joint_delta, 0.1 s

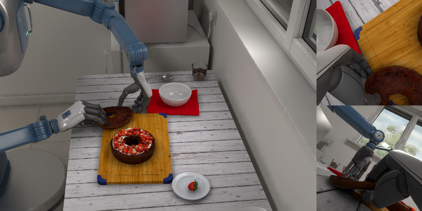R joints -32 44 -26 125 -109 -31 128, 478 -192 46, 81 26 -53, 50 17 85, 9, tips 22 50 177, 30 80 178, 6 81 178, -18 75 173, -39 77 155. L joints 68 12 -87 86 68 -87 77, 610 -115 43, -59 -3 -80, -80 -3 60, 59, tips 21 -27 177, 30 -106 178, 6 -107 178, -17 -107 173, -39 -110 155. Torso joints 404. Camera 568 -1673 1145, 10 81 -57, 99 -11 1

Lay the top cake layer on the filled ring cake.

R500500500500500500500491t500504499i500498499m500499500r500500500l500500500 L498503499507499500502501t500499500i500499500m500500500r500500500l500500500
